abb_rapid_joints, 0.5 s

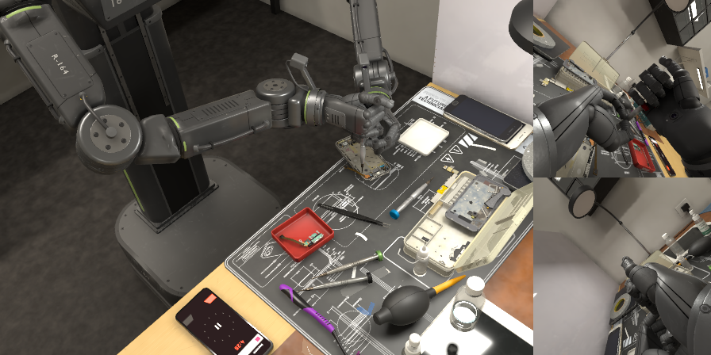R joints 50 10 -90 85 131 50 12, 548 159 162, 40 92 0, 91 -40 4, 0, tips 46 84 65, 19 39 47, 4 38 45, -11 35 39, -24 36 54. L joints 39 46 -80 82 46 31 99, 532 101 83, 9 -100 0, -100 -9 0, 0, tips 16 -29 91, 18 -45 92, 6 -38 52, -9 -36 47, -18 -35 43. Torso joints 704. Base. Camera 937 -415 763, -53 39 -75, 69 72 -11
T_ROB_R: MoveAbsJ [50.0,10.4,-89.6,85.2,131.3,49.6,11.7], vmax, fine, tool0;
T_ROB_R: g_MoveTo 0.0;
T_ROB_R: Set_thumb [45.6,83.6,64.9];
T_ROB_R: Set_index [19.4,39.1,47.4];
T_ROB_R: Set_middle [4.0,37.8,45.2];
T_ROB_R: Set_ring [-10.9,35.3,39.2];
T_ROB_R: Set_little [-23.6,36.4,53.5];
T_ROB_L: MoveAbsJ [39.0,46.0,-79.8,82.1,46.1,31.3,98.9], vmax, fine, tool0;
T_ROB_L: g_MoveTo 0.0;
T_ROB_L: Set_thumb [16.4,-28.9,90.8];
T_ROB_L: Set_index [18.0,-44.5,91.9];
T_ROB_L: Set_middle [5.7,-38.3,52.4];
T_ROB_L: Set_ring [-8.6,-35.7,47.3];
T_ROB_L: Set_little [-18.1,-35.1,42.9];
Set_torso [704.1];
Set_base [0.0,0.0,0.0];

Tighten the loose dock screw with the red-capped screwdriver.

T_ROB_R: MoveAbsJ [50.3,10.6,-89.3,86.0,132.1,49.8,10.9], vmax, fine, tool0;
T_ROB_R: Set_thumb [46.3,83.8,65.5];
T_ROB_R: Set_index [19.5,40.7,46.5];
T_ROB_R: Set_middle [4.1,39.6,44.2];
T_ROB_R: Set_ring [-11.0,36.6,38.6];
T_ROB_R: Set_little [-23.8,36.8,52.7];
T_ROB_L: MoveAbsJ [39.3,46.5,-79.8,83.0,46.0,30.9,99.1], vmax, fine, tool0;
T_ROB_L: Set_thumb [16.0,-36.0,87.2];
T_ROB_L: Set_index [17.4,-37.5,87.6];
T_ROB_L: Set_middle [5.7,-38.4,52.4];
T_ROB_L: Set_ring [-8.9,-35.1,46.9];
T_ROB_L: Set_little [-17.8,-35.1,43.0];
Set_base [0.1,0.0,0.0];
